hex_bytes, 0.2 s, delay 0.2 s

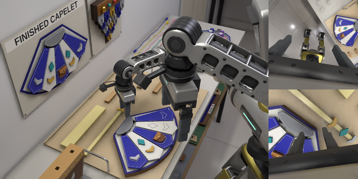R -43 898 973, 0 100 0, -38 0 92, 48. L 88 500 518, 0 100 0, -21 0 98, 110. Base. Camera 1800, 0 63 78, 100 0 0

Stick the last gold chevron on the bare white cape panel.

7AE8F185A80A8044F990D800800800800800800000800800800
